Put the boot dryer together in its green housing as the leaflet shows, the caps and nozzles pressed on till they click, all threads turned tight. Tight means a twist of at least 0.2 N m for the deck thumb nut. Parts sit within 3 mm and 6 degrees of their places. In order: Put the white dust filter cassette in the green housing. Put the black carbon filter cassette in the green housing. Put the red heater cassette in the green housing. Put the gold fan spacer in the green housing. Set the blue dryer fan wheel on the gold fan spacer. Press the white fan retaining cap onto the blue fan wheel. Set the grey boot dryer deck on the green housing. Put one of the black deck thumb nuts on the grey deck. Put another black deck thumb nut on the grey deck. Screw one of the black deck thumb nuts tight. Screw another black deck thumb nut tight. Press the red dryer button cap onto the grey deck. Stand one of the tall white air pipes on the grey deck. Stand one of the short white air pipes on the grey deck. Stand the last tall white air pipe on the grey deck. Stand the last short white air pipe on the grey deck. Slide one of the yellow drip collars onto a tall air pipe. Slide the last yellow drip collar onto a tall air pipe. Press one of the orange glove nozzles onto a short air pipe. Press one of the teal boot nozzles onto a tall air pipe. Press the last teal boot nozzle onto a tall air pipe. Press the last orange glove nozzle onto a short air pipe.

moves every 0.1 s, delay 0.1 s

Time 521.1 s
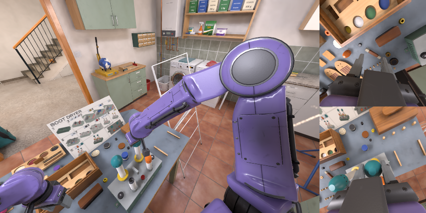C536 R469625339474591533578500562048e542518301 L399652282500600500599500515051e373565208

R501506500
R501507500
R500509500
R500509500
R500511500
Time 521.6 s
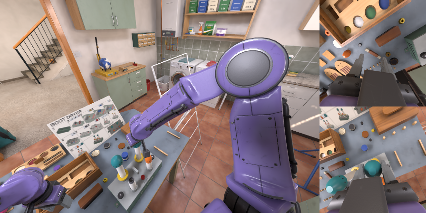C536 R468626340473590534578500562048e540519301 L399652282500600500599500515051e373565209

R501512500
R501513501
R501511501
hold
hold
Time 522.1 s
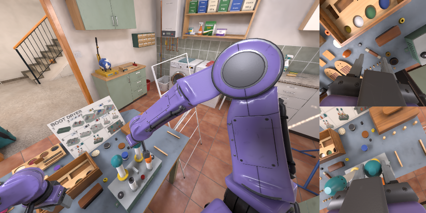C536 R468628340473590534578500562048e538519301 L399652282500600500599500515051e373565209

hold
R501505501498500499512 L490505495
R501498501 L480510487
R500487501 L467517477
R500471500 L458521468
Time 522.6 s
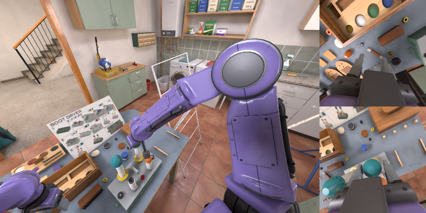C537 R469627339474591533578500562060e540519300 L394654277500600500599500515051e373567202

R503461498499500499500e533497503 L453524462
R509456499497502497500e538499504 L451527461
R525458502492504493500 L454529465
R542463504487506490500 L459529470500500501500
R556469505483506488500 L470525478
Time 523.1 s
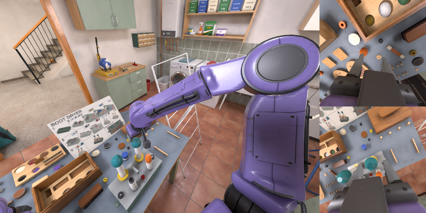C536 R475611340480594528580500559060e556519302 L375666263501600500599499515051e373575187

R562472504481507487500e545509502 L481520485
R562475503482507488500e538509500 L491512492
R556479503483506489500
R544484502487505491500
R531489502490504493500
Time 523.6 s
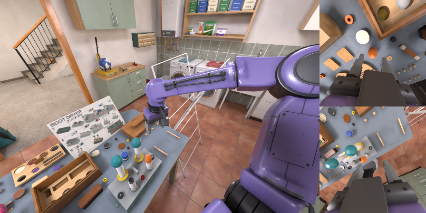C536 R497601341495600507585501552060e570522302 L370671259500600500599500515051e373577185

R518494501
hold
hold
L500500500
hold
hold
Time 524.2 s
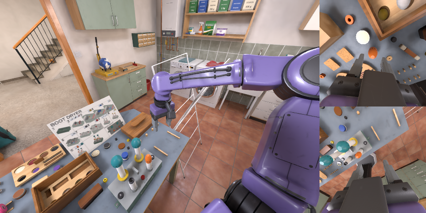C536 R503599342500600500587500550060e573522301 L370671259500600500599500515051e373577185

L500510500
L500520500e497505509
L500530500
L500534500
L499532500
L500526500
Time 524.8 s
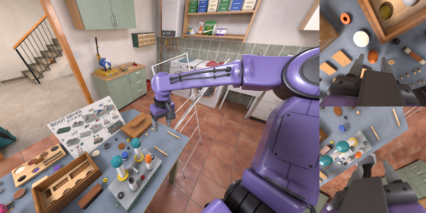C536 R503599342500600500587500550060e573522301 L370679260500600500599500515051e373579189

L500516500
hold
hold
L500500500500500500460
L500500500500500500460
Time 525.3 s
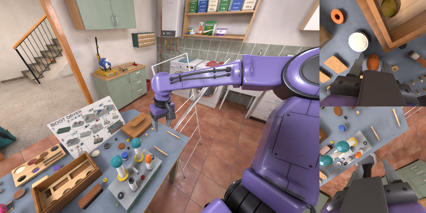C536 R503599342500600500587500550060e573522301 L370686260500600500599500515051e372580193

L500500500500500500461
hold
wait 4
L503488501
L508475503500499500500
L520462509500498500500
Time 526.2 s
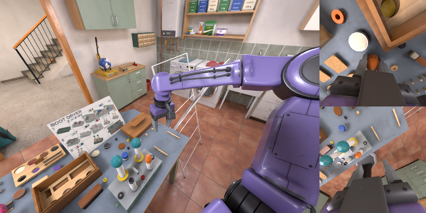C536 R503600342500600500587500550060e573522301 L371683260500600500599500515033e372579191

L533456514500496500500
L544456519500496500500
L550459522500496500500
L554464524499496500500e498484522
L556467525499496499500
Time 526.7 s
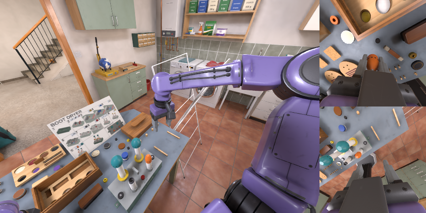C536 R503599342500600500587500550060e573522301 L387666267499600500598501521033e372573194

L558469525500496499500
L558469525500496499500
L559471525500496500500e507476546
L559472526500496500500e511475549
L560473526500496500500e514477550
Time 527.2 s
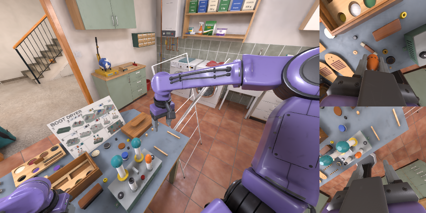C536 R503599342500600500587500550060e573522301 L409654277499600500597501526033e373566207

L559474526500495499500
L560474526500495499500
L560476526500496499500
L561477527501496499500e532479549
L562478528501496499500e535483547
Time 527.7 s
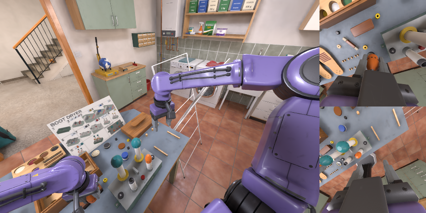C536 R503599342500600500587500550060e573522301 L437642289499600500595501532033e385553233

L562480528501496499500e539486546
L562484527500496499500e542488544
L559491526500496500500e543494542
L554499524500496500500
L539508518
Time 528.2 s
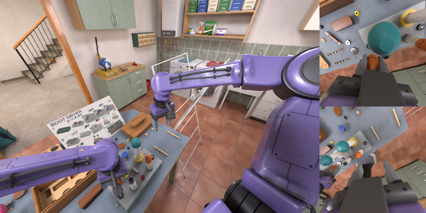C536 R503599342500600500587500550060e573522301 L461637299499600499592501538033e402548252

L524513512501498499500
L510512505
L502507502
hold
hold
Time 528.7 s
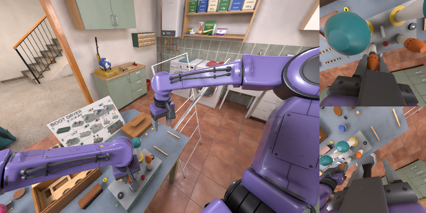C536 R503599342500600500587500550060e573522301 L468640302500600500592500540033e407550256

hold
hold
L500501500
L499503500
L499506500
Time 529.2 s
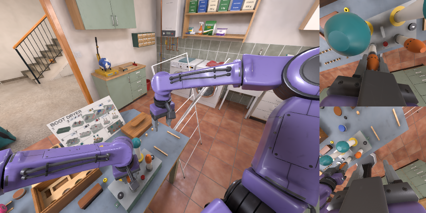C536 R503599342500600500587500550060e573522301 L468641302500600500592500540033e407550256

L499507500
L499507500
L500507500
L500507500e498506502
L500507500
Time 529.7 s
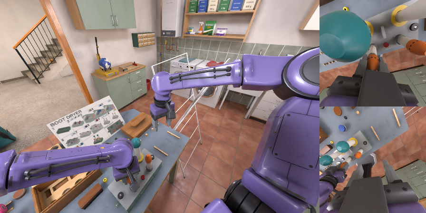C536 R503599342500600500587500550060e573522301 L467644302500600500592500540033e407552257

L500507500
L500508500
L500510500
L499510500
L499512500
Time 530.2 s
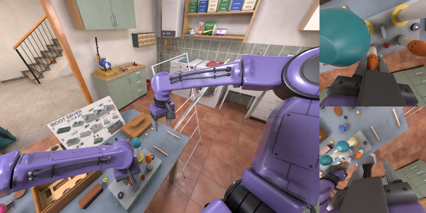C536 R503599342500600500587500550060e573522301 L468645303500600500592500540033e407553258

L500513500
L500514500
hold
hold
hold
L499505500499500500512
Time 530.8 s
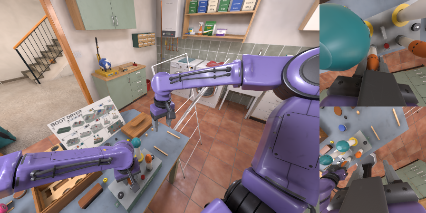C536 R503599342500600500587500550060e573522302 L467647303500600501592500540033e407553259

L499498500
R500500502 L500486500e497494495
L501470500e496486491
L501460498e496482488
L501454497e498478486
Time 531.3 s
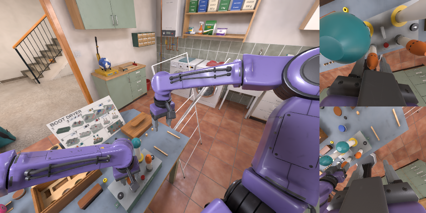C536 R503599342500600500587500550060e573522300 L467642302500600500592500540045e407552257

L504447493e499473482
L507442488500500500525e500471480
L512445480
L515451474
L514464474
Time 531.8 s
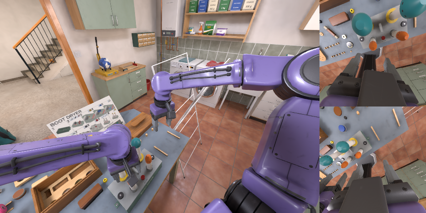C536 R503599342500600500587500550060e573522301 L470620298500600500592500540070e406541249

L511476480
L507488488
hold
hold
hold
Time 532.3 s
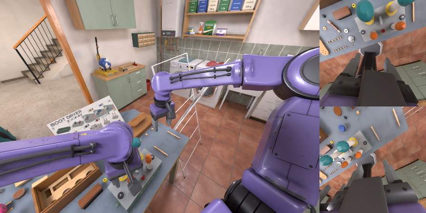C536 R503599342500600500587500550060e573522301 L474611292500600500592500540070e408534244

hold
hold
hold
hold
hold
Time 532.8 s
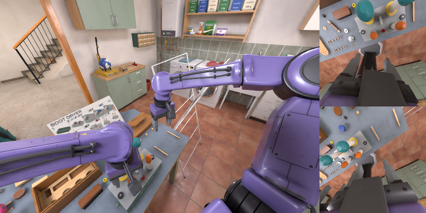C536 R503599342500600500587500550060e573522301 L474611292500600500592500540070e408534244

hold
hold
hold
hold
hold
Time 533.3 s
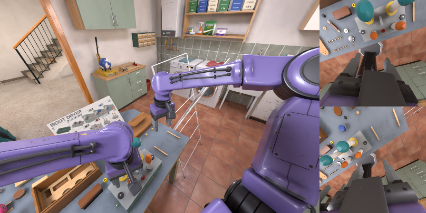C536 R503599342500600500587500550060e573522301 L474611292500600500592500540070e408534244

done
